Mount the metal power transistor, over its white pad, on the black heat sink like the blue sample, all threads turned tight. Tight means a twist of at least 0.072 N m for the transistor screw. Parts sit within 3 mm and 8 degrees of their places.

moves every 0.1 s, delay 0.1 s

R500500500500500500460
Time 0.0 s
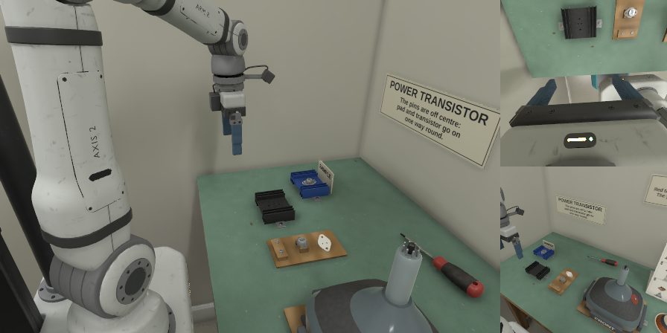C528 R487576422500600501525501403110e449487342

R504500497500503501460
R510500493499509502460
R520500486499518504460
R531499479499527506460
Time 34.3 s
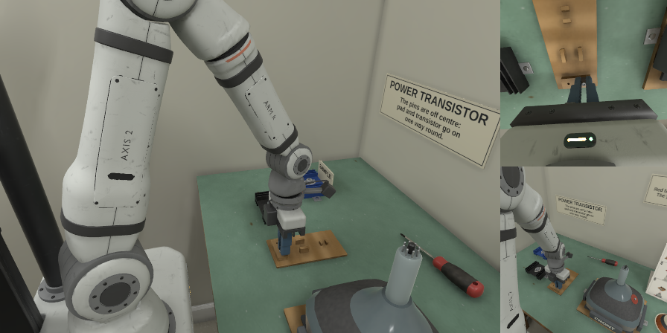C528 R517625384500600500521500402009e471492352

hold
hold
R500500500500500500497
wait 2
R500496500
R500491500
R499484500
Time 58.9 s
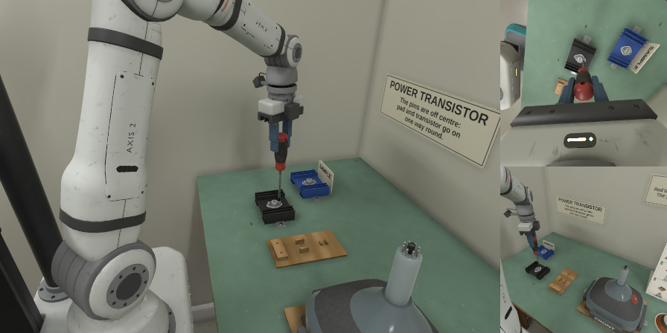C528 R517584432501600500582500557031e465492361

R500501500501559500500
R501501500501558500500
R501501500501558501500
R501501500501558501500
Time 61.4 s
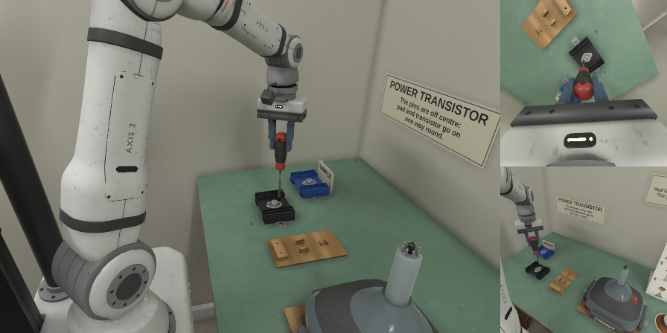C528 R517583431500600500406500534031e465492361

R501500501500444500500
R500499501500443500500
R500499500500442501500
R501500500500442501500
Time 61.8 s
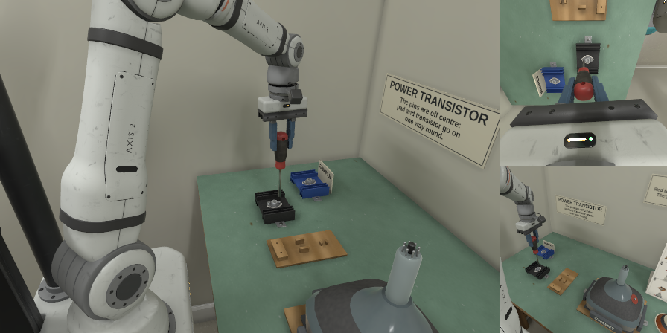C528 R517583431500600500408500460031e465492361

R500500500500442500500
R500499501500442500500
R500499501500442501500
R500500501499442501500
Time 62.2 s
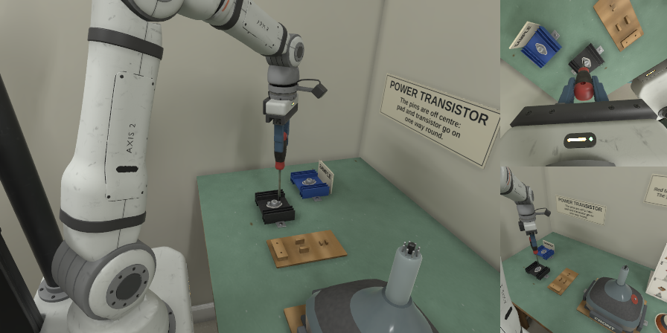C528 R517583432500600501472501404031e465492361

R499500500500442500500
R499500500500442500500
R499500500500442501500
R500500501499442501500
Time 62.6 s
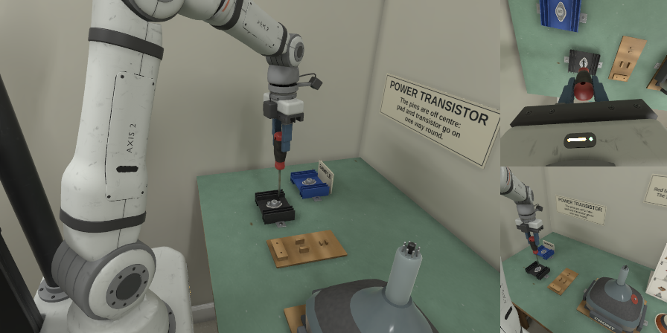C528 R517583432500600500555500417031e465492361

R499499500500442500500
R499499500500442500500
R499499500500442501500
R499500500500442501500
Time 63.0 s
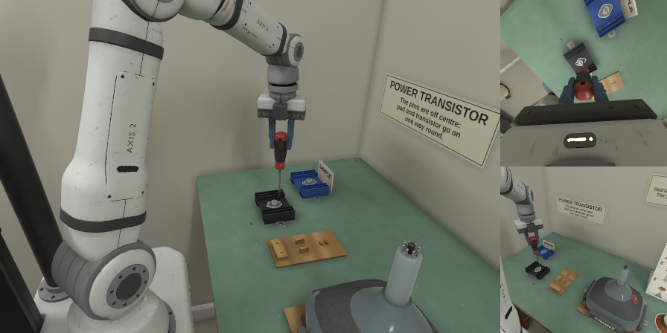C528 R517583432500600500599500488031e465492361

R499500499500442500500
R499499499500441500500
R500500500500441500500
R500500499500446501500
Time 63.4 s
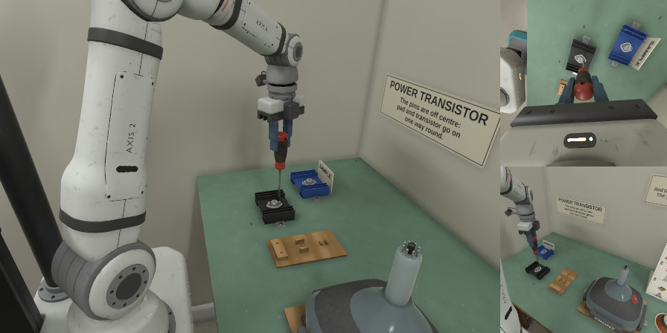C528 R517583432500600500573500569031e465492361

R500502499500466500500
R500504500500492500500
R500503500500522500500
R500502501500546500500
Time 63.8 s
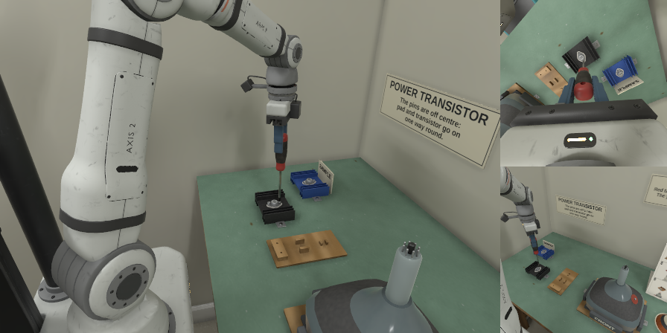C528 R517584432500600500531500595031e465492361

R500502501500557500500
R500502501500559500500
R500502500500559500500
R500502500501559500500
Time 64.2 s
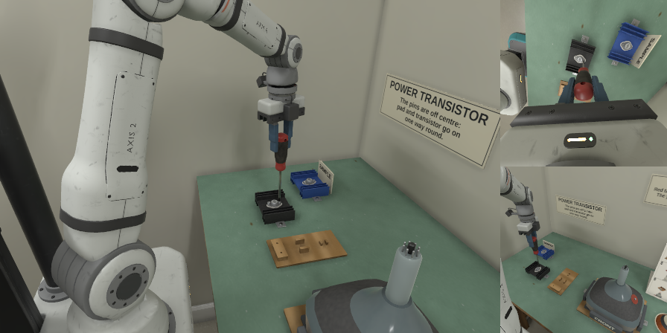C528 R517584432501600500588500548031e465493361

R500502500501559500500
R501502500500559501500
R501502500500559501500
R500502500501559500500
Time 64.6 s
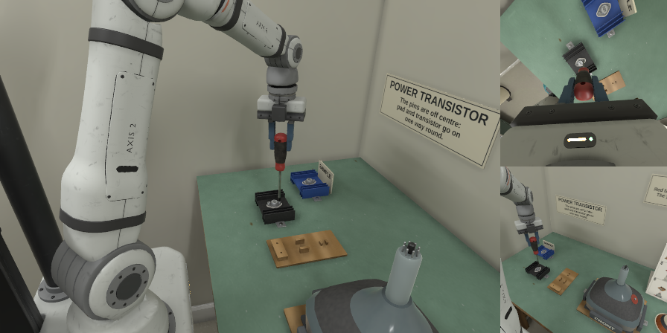C528 R517584432501600500593499464031e465493361

R500502500501559500500
R500502500501559500500
R500502500501559500500
R500502500501559500500
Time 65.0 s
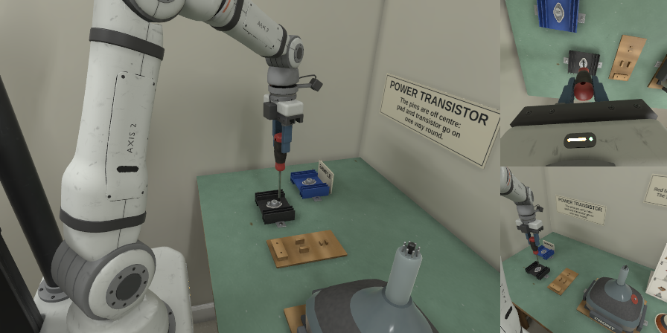C528 R517584432500600500533500406031e465493361

R500502500501559500500
R500502500501560500500
R500502500501560500500
R500502500501559500500
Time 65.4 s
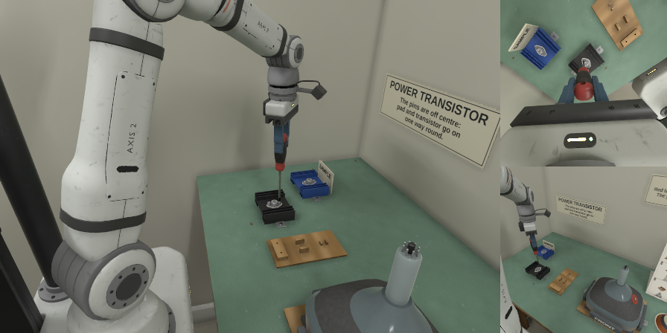C528 R517584431500600500449500414031e465493361

R499502500501559500500
R499502500501559500500
R499502500501559500500
R499502500500555500500
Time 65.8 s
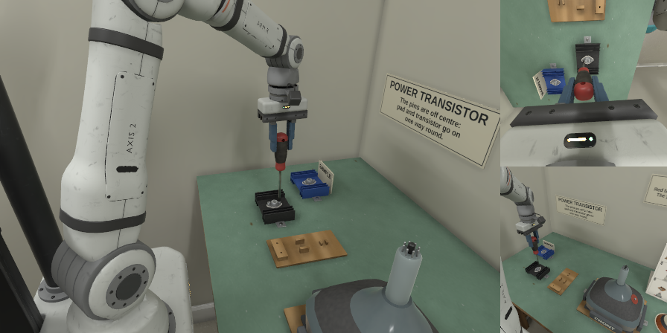C528 R517584431500600500401500483031e465492361

R499502500500535500500
R500502500500514500500
R500502500
hold
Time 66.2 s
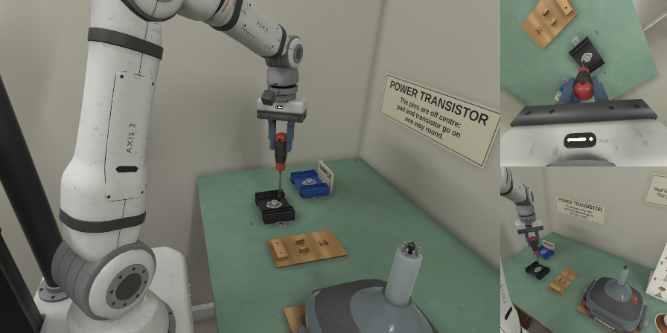C528 R517584431500600500406500535031e465492361

hold
R500499500
R500497500500496500500
R500497500500476500500
R500498500500455501500
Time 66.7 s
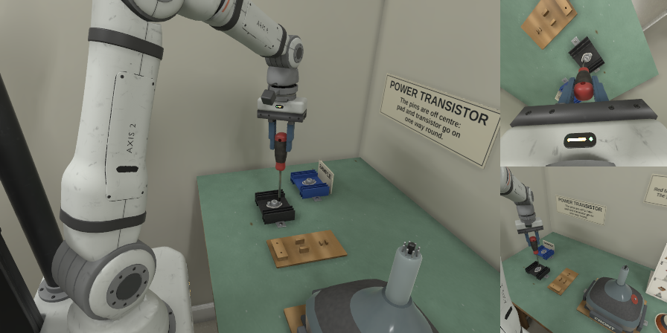C528 R517584431500600500406500533031e465492361

R501499500500445501500
R501500500500442501500
R500500500500442500500
R500499501500442500500
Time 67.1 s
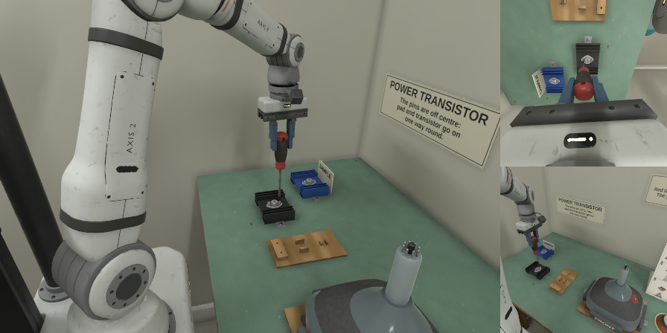C528 R517583431500600500409500459031e465492361

R500499501500442501500
R501500501500442501500
R500500500500442501500
R499499500500442500500
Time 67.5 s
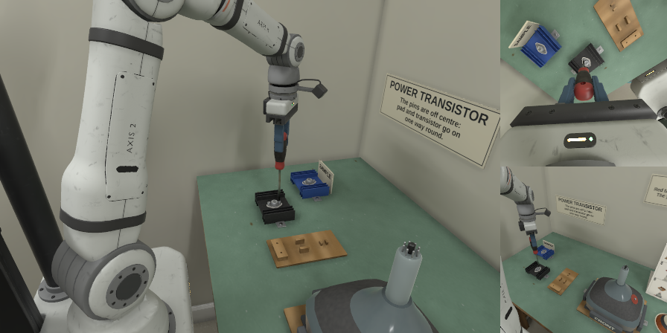C528 R518583432500600500472500404031e465492361

R499499501500442500500
R500500501500442500500
R500500500499442501500
R499500500499442501500
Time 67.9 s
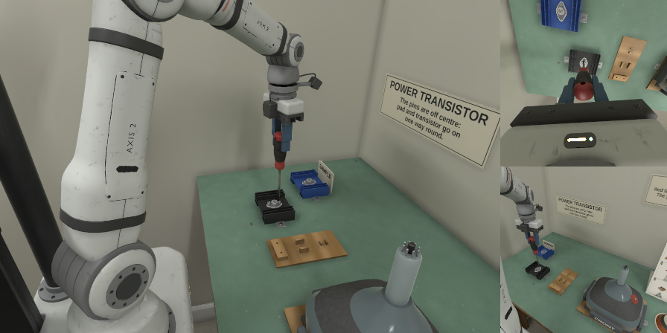C528 R517583432500600500556500417031e465492361

R499500500500442500500
R499500500500442500500
R499499500500442501500
R499499500500442501500
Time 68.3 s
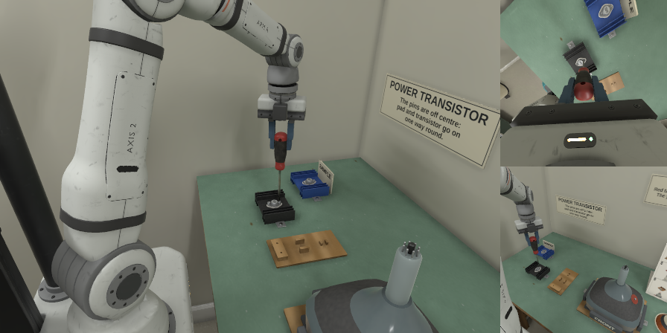C528 R517583432500600500599500489031e465493361

R500500499500442500500
R499499499500442500500
R499499499500442500500
R500500499500446501500
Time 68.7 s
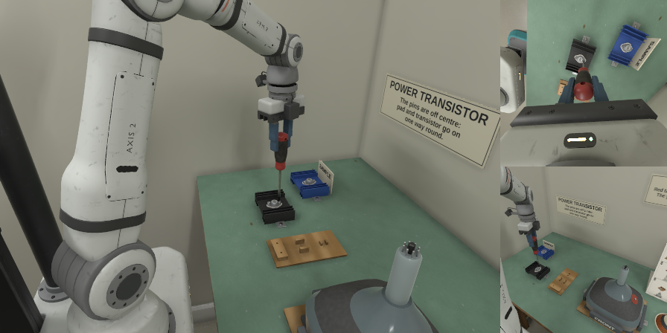C528 R517583432500600500572500569031e465492361

R500502499500466500500
R500504500500492500500
R500504501500522500500
R501505501500546500500
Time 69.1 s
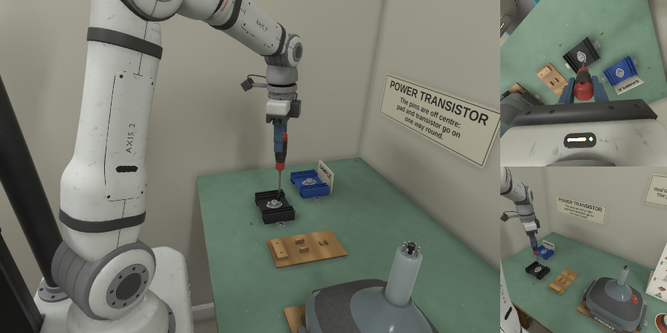C528 R516583431500600500531500595031e465492361

R501505501500557499500
R501505501500559499500
R501505500500559499500
R501505500500560500500
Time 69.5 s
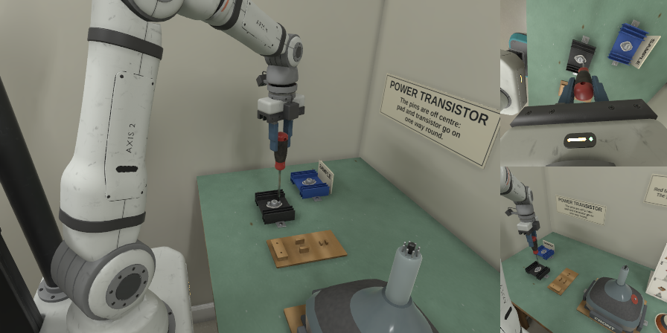C528 R517583432500600500587500549031e465493361

R501505500500560500500
R501505500500559500500
R500505499500559500500
R500505499500560500500
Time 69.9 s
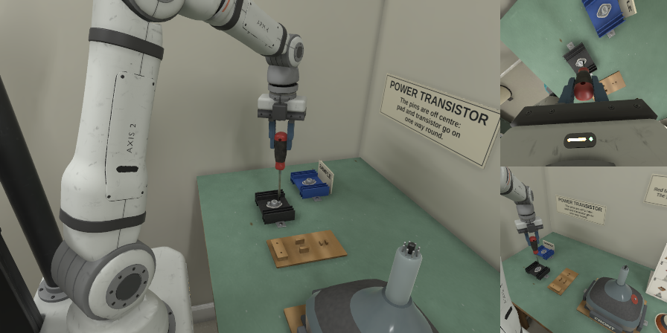C528 R517583432500600500594500465031e465493361

R500505500500560500500
R500505500499559501500
R500505499500559501500
R500505499500559501500
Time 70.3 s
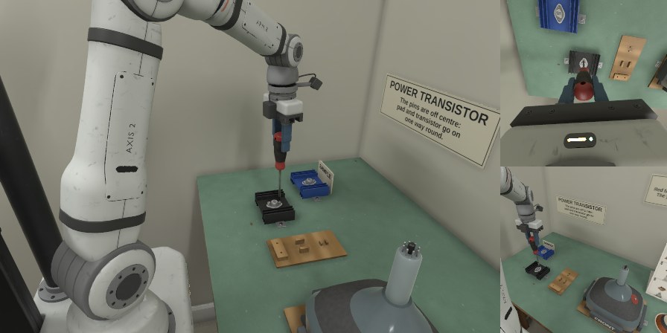C528 R517583432501600500533500406031e465493361

R499505499500559501500
R499505499500559501500
R499505499501560500500
R499505499501560500500
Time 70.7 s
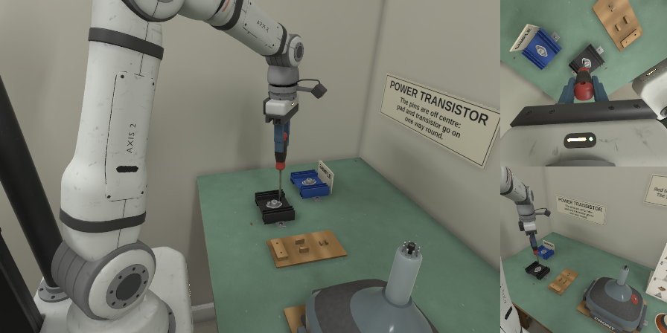C528 R518583431501600500450500414031e465492361

R499505500501559501500
R499505500501559501500
R499505501501560500500
R499505501501556500500
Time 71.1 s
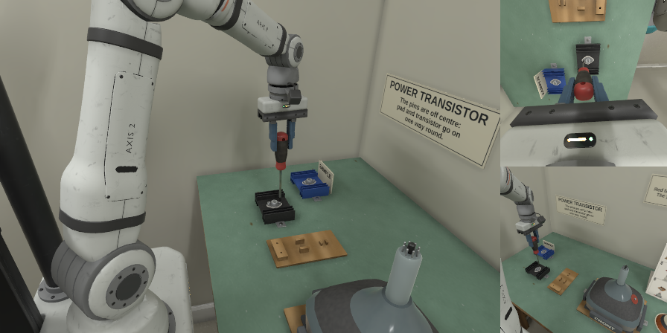C528 R517583431501600500401501483031e465492361

R499505501501535500500
R500505501501513501500
hold
hold
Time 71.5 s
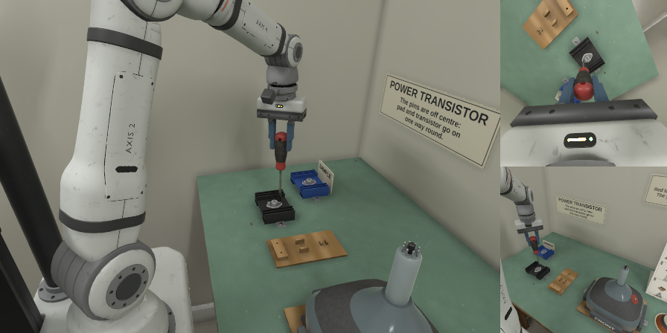C528 R517583431501600499406501534031e465492361

R499501500501501500500
R499497499501497500500
R500496499501476501500
R501497499500454501500
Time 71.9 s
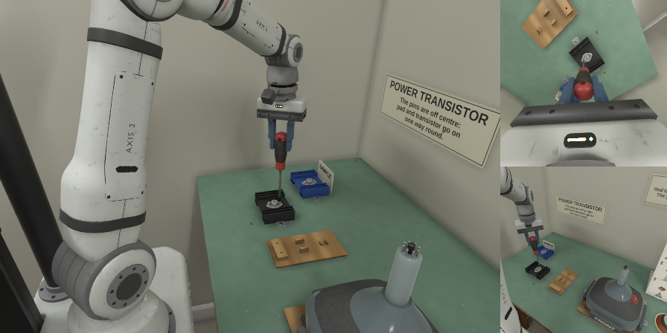C528 R517583431500600500406500533031e464492360

R501500500500445500500
R501500500500443500500
R500499500500442501500
R500500501499442501500
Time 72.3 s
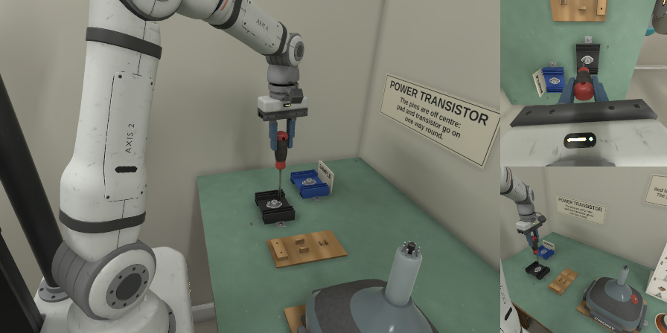C528 R517582431500600500409501459031e465492360

R500500501500442500500
R500500501500442500500
R500499500500442501500
R500500501499442501500
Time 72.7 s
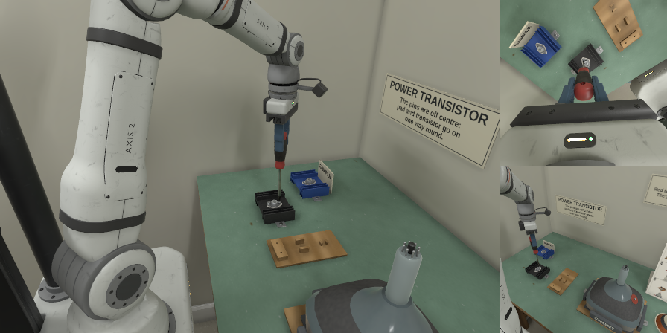C528 R517582431500600500473500404031e465492360

R500500501500442500500
R499500501500442500500
R499499500500442501500
R499499500500442501500
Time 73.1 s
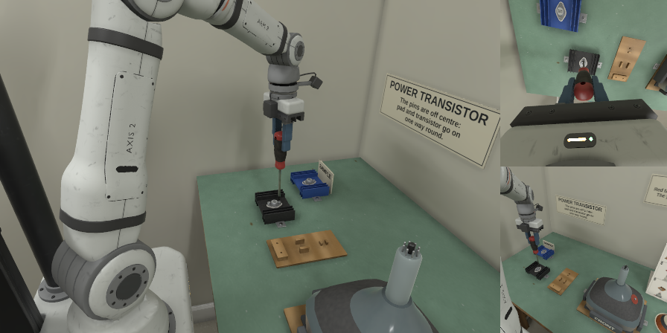C528 R517583431500600500556500417031e465492361

R500500500500442500500
R499500500500442500500
R499500500500442500500
R499499499500442500500
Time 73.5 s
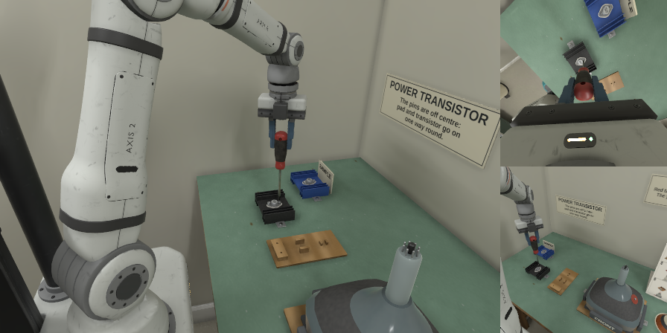C528 R517583432500600500599500489031e465492361

R499499499499442500500
R499500499499442501500
R500500500500442501500
R500500499500446500500
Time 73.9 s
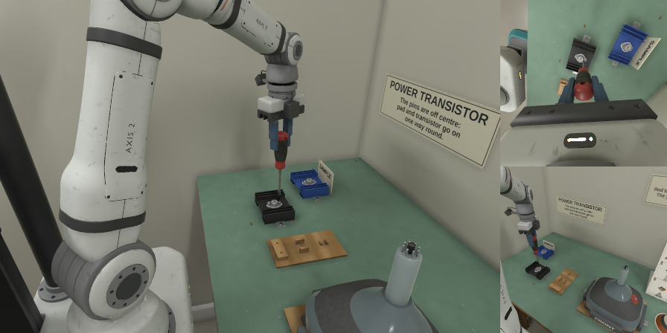C528 R517583431500600499572501569031e465492361

R500502499500467500500
R500504500500492500500
R501503501500522500500
R500501501500546500500
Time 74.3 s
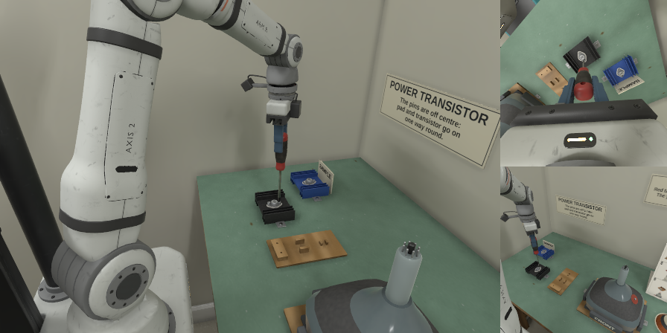C528 R517583431500600500531500595031e465492361

R500501501500556499500
R500501500500558499500
R500501500501558500500
R501500500500558500500
